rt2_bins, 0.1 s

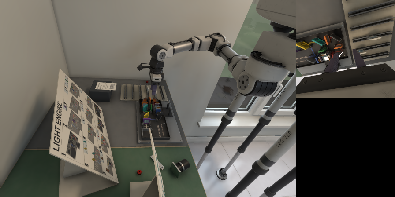R 601 -242 899, 0 -1 -100, 0 -100 1, 44. Base. Camera 751 476 1389, -14 -79 -60, -99 10 10

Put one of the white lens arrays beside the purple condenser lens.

0 120 114 123 128 128 128 153 128 128 128
